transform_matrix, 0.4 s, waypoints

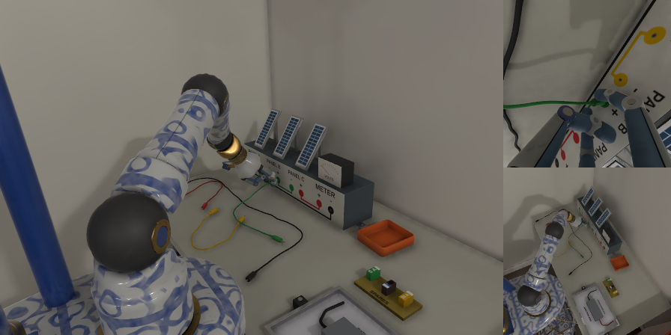R 580 452 44, 61 -1 -79, 79 -3 61, 31, tips 0 28 102, 19 10 146, -19 11 146. Base. Camera -7 -477 579, 46 80 -40, 85 -52 -7
matrix: 0.024 0.791 0.612 0.580 1.000 -0.026 -0.006 0.452 0.011 0.612 -0.791 0.044; gripper: 0.031; thumb: 0.000 0.028 0.102; index: 0.019 0.010 0.146; middle: -0.019 0.011 0.146
base: 0.000 0.000 0.000

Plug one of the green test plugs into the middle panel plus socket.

matrix: 0.025 0.791 0.611 0.579 1.000 -0.026 -0.007 0.452 0.010 0.611 -0.792 0.044; gripper: 0.022; index: 0.012 0.007 0.147; middle: -0.012 0.007 0.147
